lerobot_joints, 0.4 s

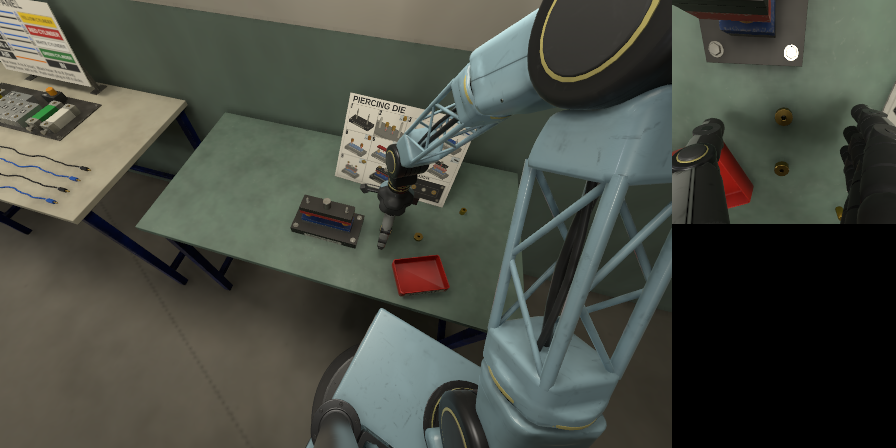R joints -33 31 7 122 -7 28 31, 480 341 68, 0 0 -100, 97 25 0, 152, tips 0 -90 177, 30 91 178, 0 89 178, -30 91 178. Torso joints 486. Camera -3 239 822, 43 27 -86, 53 -85 0
{"j1.pos": -33.3, "j2.pos": 30.7, "j3.pos": 6.7, "j4.pos": 122.1, "j5.pos": -7.2, "j6.pos": 27.6, "j7.pos": 30.8, "grip.pos": 100, "thumb_x.pos": 0.0, "thumb_y.pos": -89.6, "thumb_z.pos": 177.2, "index_x.pos": 30.3, "index_y.pos": 91.3, "index_z.pos": 177.7, "middle_x.pos": 0.0, "middle_y.pos": 89.1, "middle_z.pos": 178.4, "ring_x.pos": -30.3, "ring_y.pos": 91.2, "ring_z.pos": 177.5, "t1.pos": 486.2}

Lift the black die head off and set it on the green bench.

{"j1.pos": -35.0, "j2.pos": 29.0, "j3.pos": 7.1, "j4.pos": 121.3, "j5.pos": -6.6, "j6.pos": 29.9, "j7.pos": 32.3, "grip.pos": 94, "thumb_x.pos": 0.0, "thumb_y.pos": -83.7, "thumb_z.pos": 176.3, "index_x.pos": 30.3, "index_y.pos": 81.5, "index_z.pos": 178.4, "middle_x.pos": 0.0, "middle_y.pos": 80.3, "middle_z.pos": 178.4, "ring_x.pos": -30.3, "ring_y.pos": 80.9, "ring_z.pos": 178.5, "t1.pos": 486.3}
